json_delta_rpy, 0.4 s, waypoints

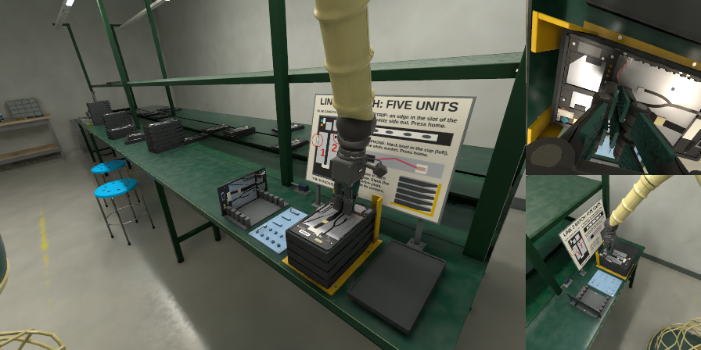R 776 -420 129, 1 8 -100, -98 18 0, 4. Camera 191 -614 503, 71 57 -41, 59 -80 -9

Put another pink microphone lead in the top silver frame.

{"arm": {"position": {"x": 0.0, "y": 0.4, "z": 0.4}, "grip": 0.17}}
